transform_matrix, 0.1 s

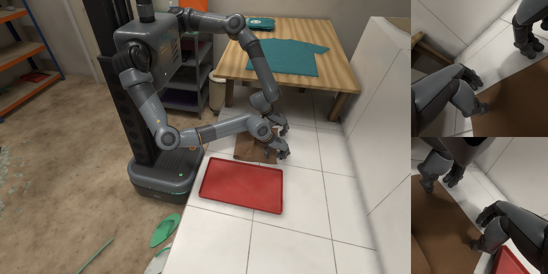R 644 -142 17, 1 0 -100, 95 32 1, 43, tips 17 17 123, 26 76 125, 6 77 125, -13 41 66. L 641 15 17, 0 10 -100, -98 -19 -2, 42, tips 16 -17 123, 26 -76 124, 6 -76 124, -13 -41 66. Base. Camera 539 -857 770, -21 69 -69, 96 27 -2
right matrix: -0.325 0.946 0.005 0.644 0.946 0.325 0.001 -0.142 -0.001 0.005 -1.000 0.017; gripper: 0.043; thumb: 0.017 0.017 0.123; index: 0.026 0.076 0.125; middle: 0.006 0.077 0.125; ring: -0.013 0.041 0.066
left matrix: 0.191 -0.982 0.001 0.641 -0.977 -0.190 0.096 0.015 -0.094 -0.020 -0.995 0.017; gripper: 0.042; thumb: 0.016 -0.017 0.123; index: 0.026 -0.076 0.124; middle: 0.006 -0.076 0.124; ring: -0.013 -0.041 0.066
base: 0.000 0.000 0.000

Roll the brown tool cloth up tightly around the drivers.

right matrix: -0.325 0.946 0.005 0.643 0.946 0.325 0.001 -0.141 -0.001 0.005 -1.000 0.012; thumb: 0.017 0.017 0.124; middle: 0.006 0.077 0.124; ring: -0.013 0.040 0.066
left matrix: 0.190 -0.982 0.002 0.641 -0.977 -0.189 0.096 0.016 -0.094 -0.020 -0.995 0.012; thumb: 0.017 -0.017 0.124
